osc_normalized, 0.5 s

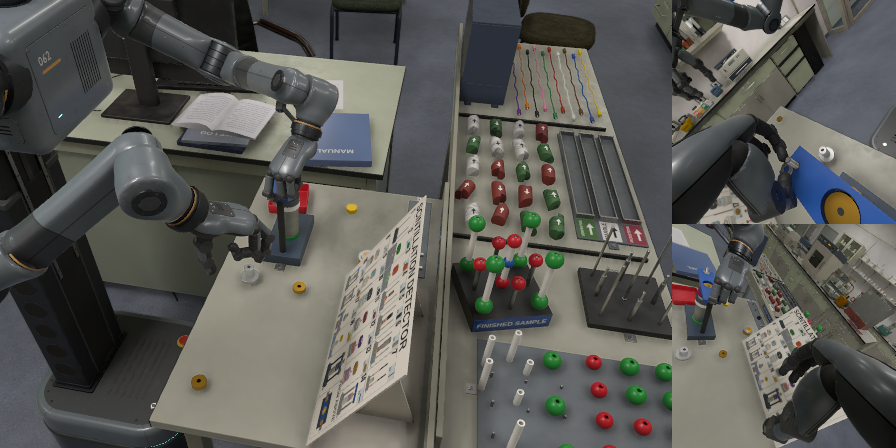R 546 -313 319, 0 0 -100, 77 64 0, 59, tips 16 9 124, 27 84 125, 6 84 125, -13 41 66. L 542 1 199, -1 -3 -100, 33 94 -3, 5, tips 18 -30 107, 25 -59 109, 6 -44 66, -13 -41 59. Base. Camera 814 -923 958, -13 74 -66, 98 18 2

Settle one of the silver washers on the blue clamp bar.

[0.000, 0.000, 0.000, 0.000, 0.000, 0.000, -0.22, 0.000, 0.000, 0.000, 0.000, 0.000, 0.000, 0.000, 0.000, 0.000, 0.000, 0.000, 0.000, 0.012, -0.010, 0.078, 0.000, 0.000, 0.000, 1.00, 0.000, 0.000, 0.000, 0.000, 0.000, 0.000, 0.000, -0.006, -0.003, 0.000, 0.000, 0.000, 0.000, 0.000, 0.000]
